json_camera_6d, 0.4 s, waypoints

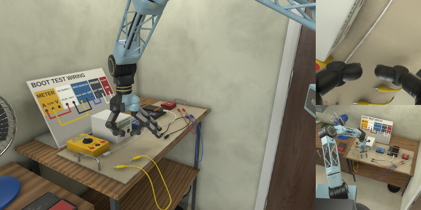R -120 120 859, 3 95 32, 100 -2 -3, 17, tips 0 -21 157, 30 125 157, 0 19 160, -30 124 157. Base. Camera 452, 0 -95 -32
{"arm": {"position": [-0.120, 0.120, 0.859], "rotation": [0.020, -0.321, 0.947, 0.999, -0.018, -0.028], "gripper": 0.017, "thumb": [0.000, -0.021, 0.157], "index": [0.030, 0.125, 0.157], "middle": [0.000, 0.019, 0.160], "ring": [-0.030, 0.124, 0.157]}, "base": [0.000, 0.000, 0.000]}

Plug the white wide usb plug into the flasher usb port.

{"arm": {"position": [-0.149, 0.143, 0.877], "rotation": [0.169, -0.316, 0.934, 0.985, 0.036, -0.166], "gripper": 0.017, "thumb": [0.000, -0.021, 0.158], "index": [0.030, 0.125, 0.157], "middle": [0.000, 0.020, 0.160], "ring": [-0.030, 0.124, 0.157]}, "base": [0.000, 0.000, 0.001]}
